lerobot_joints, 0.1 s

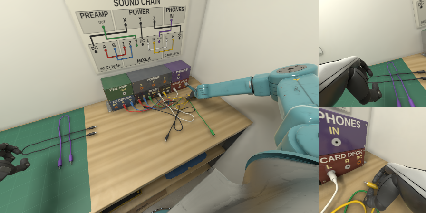R joints 86 73 -111 91 26 -47 143, 546 -538 -1, 48 14 -86, 28 -96 0, 11, tips 18 28 106, 17 66 108, 6 43 74. L joints 31 54 -31 130 17 -69 78, 525 242 119, 38 -28 -88, -90 -32 -29, 12, tips 17 -28 107, 17 -66 108, 6 -44 74. Torso joints 272. Base. Head -33 45. Camera 150 -44 510, 59 -39 -71, -55 -84 0
{"right_j1.pos": 85.9, "right_j2.pos": 73.0, "right_j3.pos": -111.2, "right_j4.pos": 90.8, "right_j5.pos": 26.0, "right_j6.pos": -46.9, "right_j7.pos": 143.0, "right_grip.pos": 12, "right_thumb_x.pos": 18.2, "right_thumb_y.pos": 28.3, "right_thumb_z.pos": 105.8, "right_index_x.pos": 17.3, "right_index_y.pos": 65.9, "right_index_z.pos": 107.9, "right_middle_x.pos": 6.5, "right_middle_y.pos": 43.4, "right_middle_z.pos": 74.5, "left_j1.pos": 30.8, "left_j2.pos": 53.9, "left_j3.pos": -31.0, "left_j4.pos": 130.4, "left_j5.pos": 16.8, "left_j6.pos": -69.0, "left_j7.pos": 77.8, "left_grip.pos": 12, "left_thumb_x.pos": 17.5, "left_thumb_y.pos": -28.1, "left_thumb_z.pos": 106.7, "left_index_x.pos": 17.5, "left_index_y.pos": -66.2, "left_index_z.pos": 107.8, "left_middle_x.pos": 6.0, "left_middle_y.pos": -43.6, "left_middle_z.pos": 73.8, "t1.pos": 272.5, "forward.pos": 0.0, "left.pos": 0.0, "turn_left.pos": 0.0, "pan.pos": -33.1, "tilt.pos": 45.0}

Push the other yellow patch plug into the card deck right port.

{"right_j1.pos": 85.1, "right_j2.pos": 72.5, "right_j3.pos": -111.3, "right_j4.pos": 89.8, "right_j5.pos": 25.5, "right_j6.pos": -46.3, "right_j7.pos": 143.6, "right_grip.pos": 12, "right_thumb_x.pos": 17.9, "right_thumb_y.pos": 28.3, "right_thumb_z.pos": 106.5, "right_index_x.pos": 17.4, "right_index_y.pos": 66.2, "right_index_z.pos": 107.7, "right_middle_x.pos": 5.9, "right_middle_y.pos": 43.5, "right_middle_z.pos": 74.5, "left_j1.pos": 30.9, "left_j2.pos": 53.7, "left_j3.pos": -31.1, "left_j4.pos": 130.2, "left_j5.pos": 16.8, "left_j6.pos": -69.1, "left_j7.pos": 77.7, "left_grip.pos": 12, "left_thumb_x.pos": 16.7, "left_thumb_y.pos": -28.0, "left_thumb_z.pos": 106.7, "left_index_x.pos": 17.1, "left_index_y.pos": -66.4, "left_index_z.pos": 107.6, "left_middle_x.pos": 5.7, "left_middle_y.pos": -43.9, "left_middle_z.pos": 73.8, "t1.pos": 272.3, "forward.pos": -0.1, "left.pos": 0.0, "turn_left.pos": 0.0, "pan.pos": -33.2, "tilt.pos": 45.0}
